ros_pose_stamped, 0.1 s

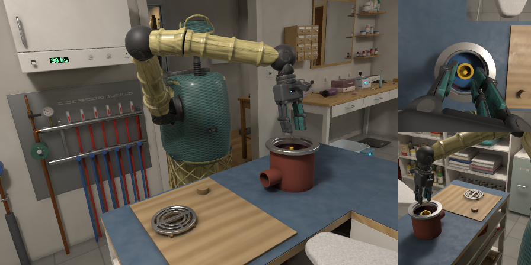R 722 102 213, 20 5 -98, -6 -100 -6, 39. Camera 1431 -457 465, -92 29 -28, 32 94 -8
pose: {position: {x: 0.7222, y: 0.1018, z: 0.2133}, orientation: {x: -0.994, y: 0.033, z: -0.099, w: 0.029}}
gripper: {position: 0.0388}

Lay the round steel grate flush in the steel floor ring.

pose: {position: {x: 0.7284, y: 0.0587, z: 0.2100}, orientation: {x: -0.983, y: 0.088, z: -0.153, w: 0.053}}
gripper: {position: 0.0357}
